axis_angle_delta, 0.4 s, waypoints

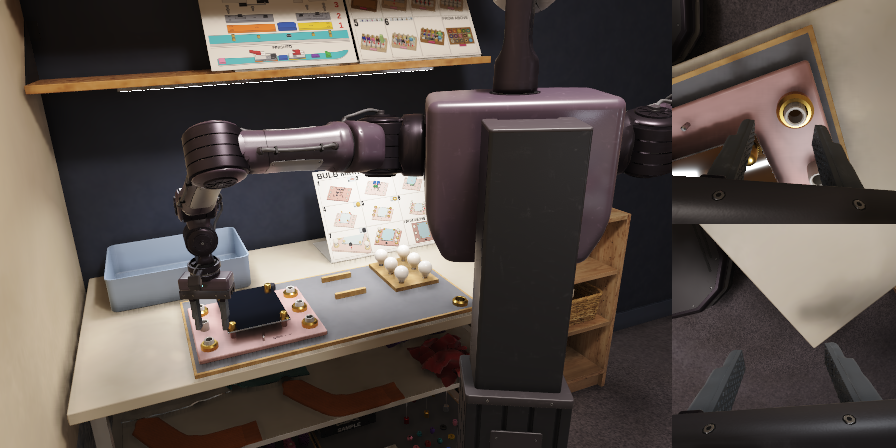R 459 -211 921, 0 0 -100, 99 -14 0, 69. L 108 611 863, 0 0 -100, -7 100 0, 50. Base. Camera -868 169 1459, 93 14 -34, 14 -99 -4

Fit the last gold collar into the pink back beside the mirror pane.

right position: 0.3 -0.6 0.1; rotation: -0.67 -0.70 0.26 0.2
left position: 4.3 -9.1 1.1; rotation: 0.00 0.01 -1.00 16.4
base: 0.0 0.0 0.0
